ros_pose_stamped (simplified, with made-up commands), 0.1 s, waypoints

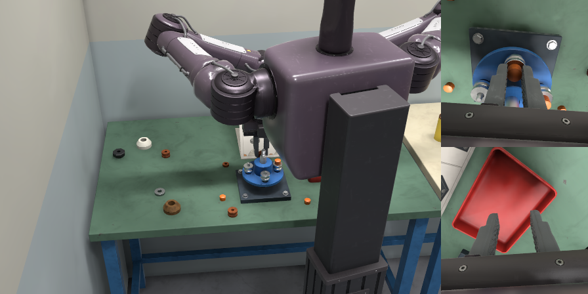R 297 -197 112, 1 0 -100, -88 -47 -1, 37. L 342 51 101, -1 0 -100, -21 -98 0, 17. Base. Camera -929 546 1047, 79 -23 -56, -29 -96 -2
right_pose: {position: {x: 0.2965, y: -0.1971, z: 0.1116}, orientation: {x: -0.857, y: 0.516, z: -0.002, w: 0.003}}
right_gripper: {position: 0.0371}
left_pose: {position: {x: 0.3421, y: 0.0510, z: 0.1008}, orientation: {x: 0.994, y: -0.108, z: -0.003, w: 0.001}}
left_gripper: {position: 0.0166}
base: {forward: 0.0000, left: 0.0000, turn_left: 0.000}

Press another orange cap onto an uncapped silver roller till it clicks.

right_pose: {position: {x: 0.2966, y: -0.1975, z: 0.1112}, orientation: {x: -0.857, y: 0.516, z: -0.002, w: 0.003}}
left_pose: {position: {x: 0.3434, y: 0.0512, z: 0.1016}, orientation: {x: 0.994, y: -0.111, z: -0.002, w: 0.002}}
left_gripper: {position: 0.0000}
base: {forward: -0.0003, left: 0.0003, turn_left: 0.000}
